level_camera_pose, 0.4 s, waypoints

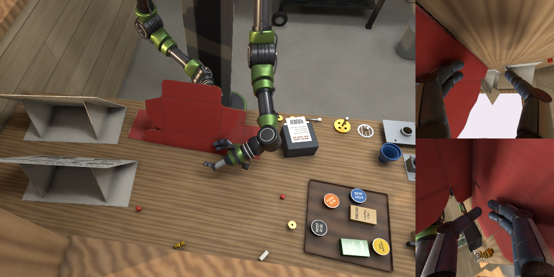R 9 1023 683, 29 48 -83, -16 88 45, 10, tips 0 -14 145, 12 14 148, -12 14 147. L -26 996 513, -76 58 30, -45 -14 -88, 73, tips 0 45 145, 12 -44 146, -12 -47 146. Base. Camera 1057, -4 86 51, 100 4 0
R502756421529548417484588545010t500500500i500500500m500500500 L493749378424558530455486412073t500500500i500500500m500500500 B500500500

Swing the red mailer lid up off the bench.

R502759421529547417484588545024i500516502m500511503 L493752386434563541441490420076i500499500m500497500
